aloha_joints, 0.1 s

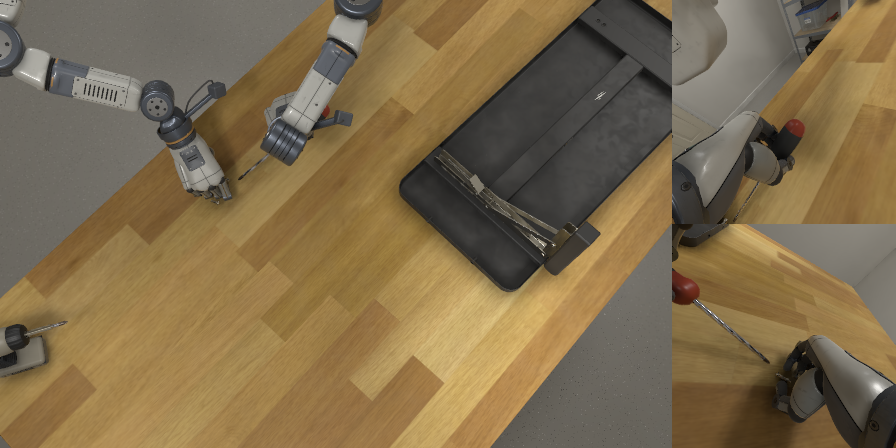R joints 73 16 -111 92 -150 47 -93, 436 72 1, -5 13 -99, 92 39 1, 8, tips 18 30 107, 18 63 108, 6 43 74, -10 40 66, -22 39 59. L joints 72 42 -90 76 -77 109 53, 359 247 71, -8 18 -98, 97 22 -4, 4, tips 16 -36 122, 17 -57 124, 4 -53 124, -13 -53 120, -27 -55 108. Torso joints 690. Camera 956 315 1205, -33 -2 -94, 4 100 -3
[1.261, 0.727, -1.573, 1.325, -1.348, 1.904, 0.922, 0.04, 0.016, -0.036, 0.122, 0.017, -0.057, 0.124, 0.004, -0.053, 0.124, -0.013, -0.053, 0.120, -0.027, -0.055, 0.108, 1.268, 0.272, -1.940, 1.607, -2.614, 0.824, -1.620, 0.08, 0.018, 0.030, 0.107, 0.018, 0.063, 0.108, 0.006, 0.043, 0.074, -0.010, 0.040, 0.066, -0.022, 0.039, 0.059, 0.690]

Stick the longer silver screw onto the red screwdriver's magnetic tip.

[1.262, 0.728, -1.572, 1.327, -1.347, 1.904, 0.923, 0.00, 0.017, -0.066, 0.109, 0.020, -0.036, 0.114, 0.005, -0.046, 0.121, -0.012, -0.050, 0.119, -0.027, -0.053, 0.107, 1.268, 0.272, -1.940, 1.607, -2.615, 0.823, -1.619, 0.08, 0.018, 0.030, 0.107, 0.018, 0.064, 0.108, 0.006, 0.043, 0.074, -0.010, 0.040, 0.067, -0.021, 0.039, 0.059, 0.690]
